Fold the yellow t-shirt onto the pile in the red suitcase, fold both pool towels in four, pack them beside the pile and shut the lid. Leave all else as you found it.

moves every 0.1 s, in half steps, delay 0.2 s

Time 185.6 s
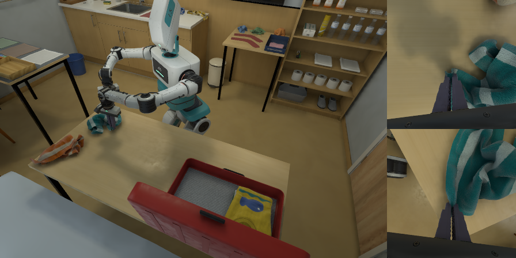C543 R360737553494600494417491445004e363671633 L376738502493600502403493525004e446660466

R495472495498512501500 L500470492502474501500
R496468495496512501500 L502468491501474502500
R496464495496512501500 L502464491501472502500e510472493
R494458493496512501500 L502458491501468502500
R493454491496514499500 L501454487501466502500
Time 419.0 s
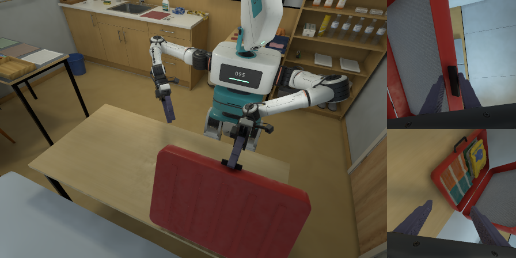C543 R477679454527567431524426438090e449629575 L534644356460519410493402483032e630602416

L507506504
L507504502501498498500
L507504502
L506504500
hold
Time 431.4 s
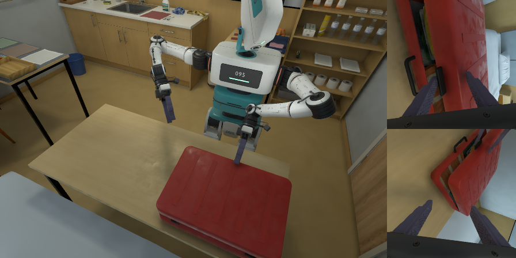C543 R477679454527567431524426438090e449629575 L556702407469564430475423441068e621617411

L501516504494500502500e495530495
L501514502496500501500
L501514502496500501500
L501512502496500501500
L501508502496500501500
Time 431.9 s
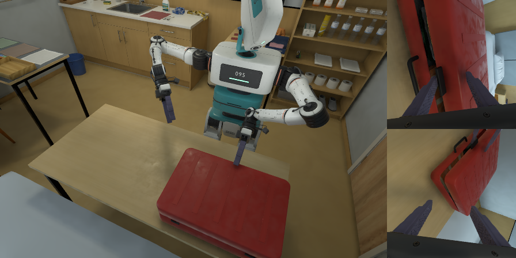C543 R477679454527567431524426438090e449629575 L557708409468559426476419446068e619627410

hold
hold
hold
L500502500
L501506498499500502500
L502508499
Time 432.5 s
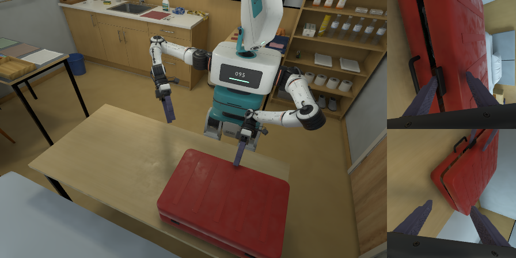C543 R477678454527567431524426438090e449629575 L557710409467557425477418448068e617630410

L502508499496500501500e502522501
L500510500e504528501
L500510500496500501500e510530499
L500508500496500501500e507530502
L500508500496500501500e509528502
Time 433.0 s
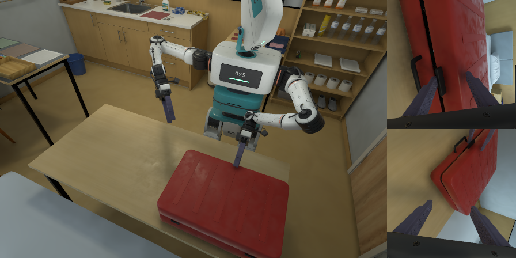C543 R477679454527567431524426438090e449629575 L557712409466555424478416450068e618634410

L500508500e509522502
L500508500496500501500e505524503
L500508500e509524502
L500508500498500501500e511524503
L500508500496500501500e511526503
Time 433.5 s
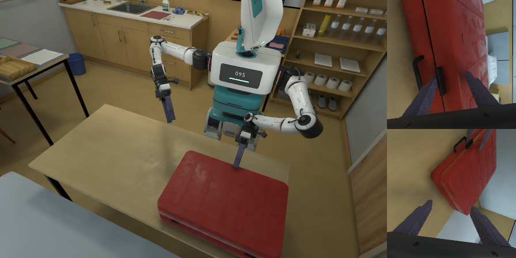C543 R477678454527567431524426438090e449629575 L557715409466552422479415452068e620642410

L502510499e505522505
L501512502498500501500e507522504
L501510502499500502500e510524506
L501510502499500502500e510524506
L501512502498500501500e510524506
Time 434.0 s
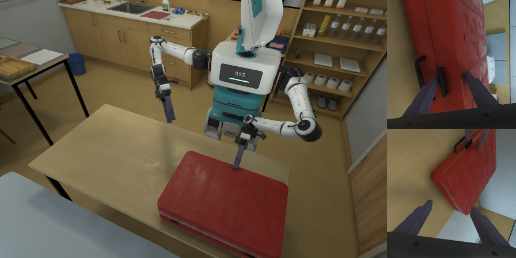C543 R477678454527567431524426438090e449629575 L557717409466550421480413454067e622648411

L503516503e510524507
L503518503502500499500e512522507
L500500500500500500500e500500500
L501500502503500497500
hold
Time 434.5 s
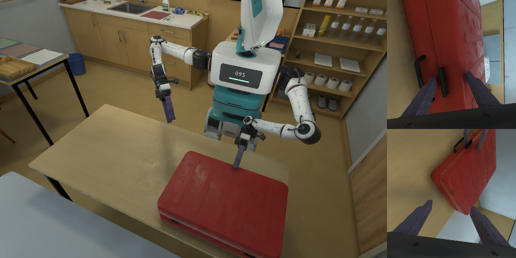C543 R477678454527567431524426438090e449629575 L557717409465545418482411458069e625654413

hold
hold
hold
L504502505506502498507
L504502507510502497510e519502503
L504502507509500495500
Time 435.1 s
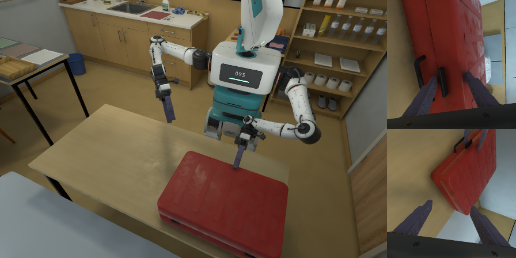C543 R477679454527567431524426438090e449629575 L557717409465547419482412457068e624653413

L504502507509500495513
L502498508510500497500
L502496508510500497503
L504494507511500495500
L504492507513502494500
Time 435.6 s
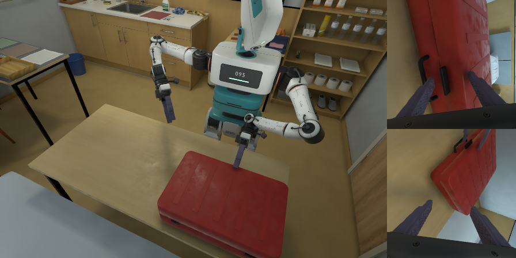C543 R477678454527567431524426438090e449629575 L558717411466554423479416450081e628652412

L504488507513500494500
L504486507515500494507
L502482508517500493500
L502478508519500493506
L504472505518500491500
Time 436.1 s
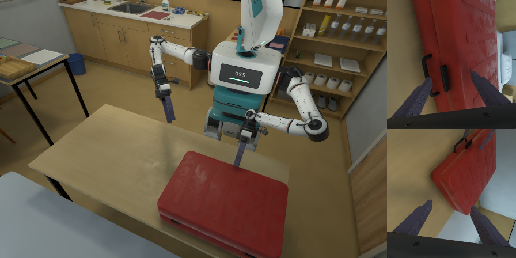C543 R477678454527567431524426438090e449629575 L559714413469565430474424441091e632647411

L505464505520502490506e518450499
L505454505521500492500e522442498
Re501500502 L505448505521500492505
L505448505520500490500
L505448503516500491503
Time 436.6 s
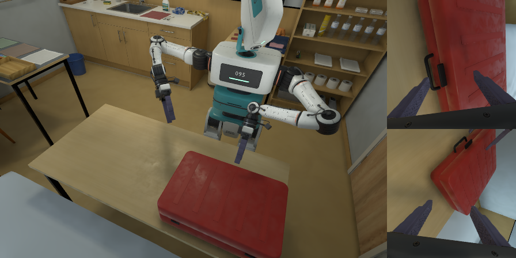C543 R477679454527567431525426438090e449630575 L560705415475579444468438428103e637634410

L504452501515500494500
L504452499513500494503
L504454499511500495500
L502458499511500495500
L502460501511500495500
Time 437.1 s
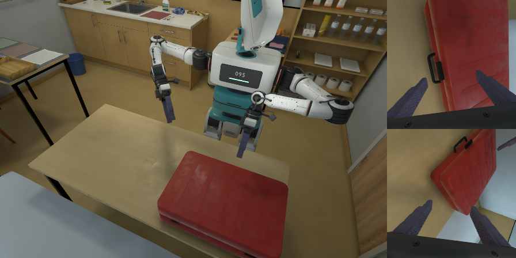C543 R477679454527567431524426438090e449629575 L561691415480588457464453419114e642623412

L502464499509500495504
L501468498508500498500
L501470498506498498500
L503474497505498496500
L501478498505500496500
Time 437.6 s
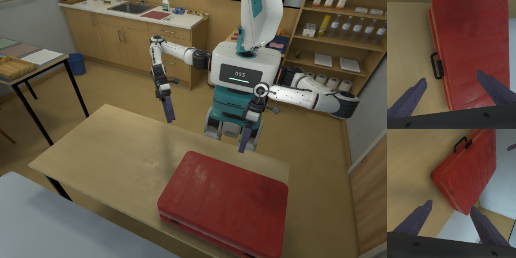C543 R477678454527567431524426438090e449629575 L562680415484593466462462416118e644617413

L500480500
L500482500504500499503
L500488500
hold
hold
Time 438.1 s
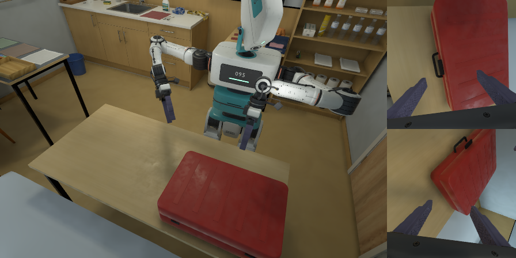C543 R477678454527567431524426438090e449629575 L562675415486594469462466414118e644614414

hold
hold
hold
hold
hold
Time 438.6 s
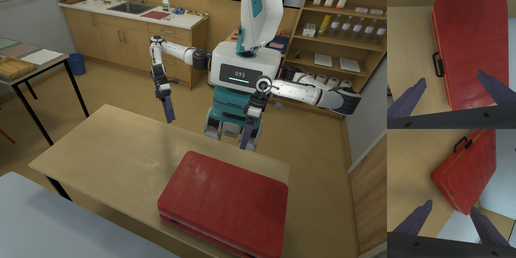C543 R477678454527567431524426438090e449629575 L562674415486594470462467414121e644614414

hold
hold
hold
hold
hold
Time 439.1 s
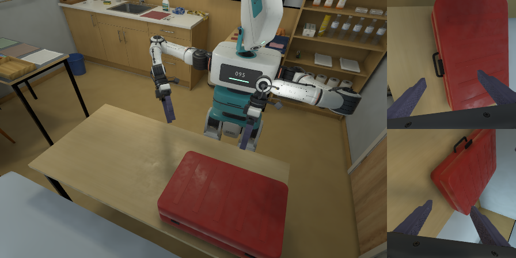C543 R477678454527567431524426438090e449629575 L562674415486594470462467414121e644614414

done
